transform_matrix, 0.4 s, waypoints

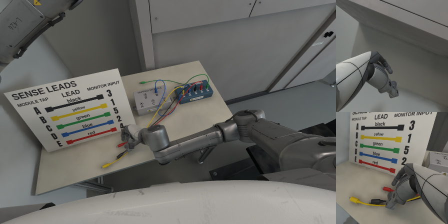R 386 166 31, -23 53 -82, 94 35 -3, 13, tips 16 30 122, 18 72 124, 6 47 80, -11 44 72. L 704 250 548, 51 50 -70, -85 18 -49, 13, tips 16 -30 122, 18 -71 124, 6 -47 80, -11 -44 71. Base. Head -7 58. Camera 125 -7 696, 52 -6 -85, -12 -99 0
right matrix: -0.265 0.938 -0.225 0.386 0.774 0.346 0.530 0.166 0.575 -0.034 -0.817 0.031; gripper: 0.013; thumb: 0.016 0.030 0.122; index: 0.018 0.072 0.124; middle: 0.006 0.047 0.080; ring: -0.011 0.044 0.072
left matrix: 0.117 -0.850 0.514 0.704 -0.848 0.183 0.497 0.250 -0.517 -0.494 -0.699 0.548; gripper: 0.013; thumb: 0.016 -0.030 0.122; index: 0.018 -0.071 0.124; middle: 0.006 -0.047 0.080; ring: -0.011 -0.044 0.071
base: 0.000 0.000 0.000
head: -0.117 1.012

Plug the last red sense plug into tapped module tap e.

right matrix: -0.281 0.939 -0.200 0.401 0.768 0.345 0.540 0.162 0.576 -0.002 -0.818 0.028; gripper: 0.014; thumb: 0.016 0.030 0.123; index: 0.017 0.072 0.124
left matrix: 0.117 -0.850 0.513 0.704 -0.848 0.184 0.498 0.250 -0.518 -0.493 -0.699 0.549; thumb: 0.016 -0.029 0.122; middle: 0.007 -0.047 0.080
head: -0.116 1.012
